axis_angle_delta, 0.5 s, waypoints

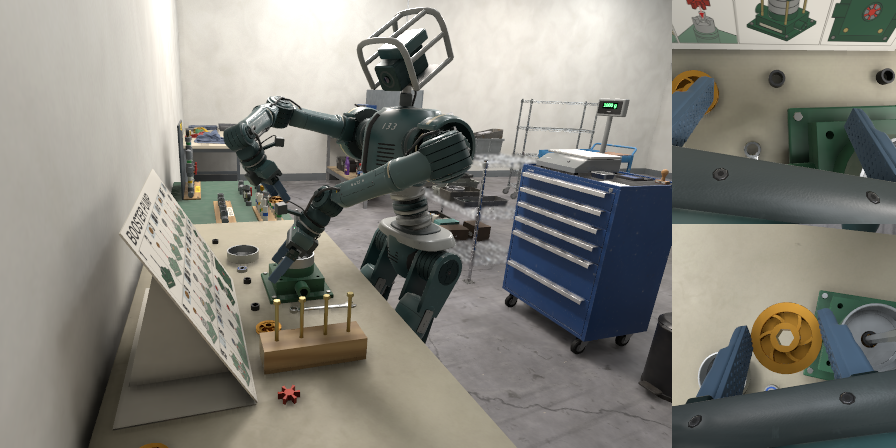R 419 -27 239, -58 -13 -81, -22 97 0, 55. L 501 179 112, 54 -23 -81, -38 -92 0, 110. Base. Camera 819 1100 523, -44 -85 -29, -89 45 4

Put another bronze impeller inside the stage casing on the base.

right position: -0.6 9.9 2.5; rotation: 0.00 -0.01 -1.00 33.0; gripper: 4.5
left position: -0.2 0.8 -3.0; rotation: 0.12 -0.14 -0.98 2.5; gripper: 11.0
base: 0.0 0.0 0.0
